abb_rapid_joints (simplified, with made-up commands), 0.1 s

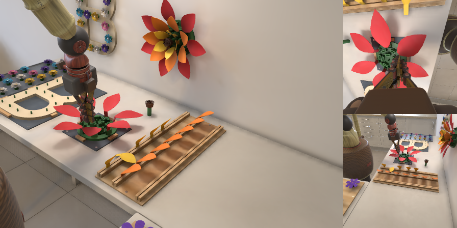R joints -9 -5 41 110 16 25 71, 480 102 80, 14 14 -98, -96 -23 -17, 0. Torso joints 220. Base. Camera 53 -737 647, 59 62 -51, 74 -66 6
MoveAbsJ [-8.7,-4.8,40.6,110.1,15.7,25.4,70.9], v10, fine, tool0;
g_MoveTo 0.0;
Set_torso [219.8];
Set_base [0.0,0.0,0.0];

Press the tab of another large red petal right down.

MoveAbsJ [-8.1,-4.9,40.9,109.7,16.4,26.2,66.8], v30, fine, tool0;
g_MoveTo 0.1;
Set_base [0.2,0.1,0.0];
